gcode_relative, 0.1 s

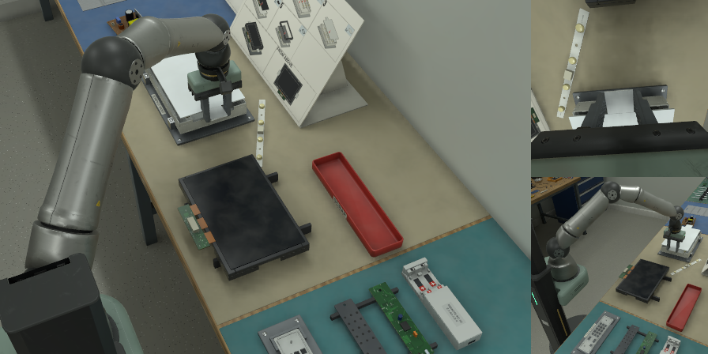R 467 -458 78, -1 0 -100, 0 100 0, 39. Base. Camera -701 -29 1220, 61 -29 -74, -43 -90 0

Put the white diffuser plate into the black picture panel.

G91 G1 X-19.8 Y2.5 Z1.8 A-0.2 B-0.1 C0.1 S35.6
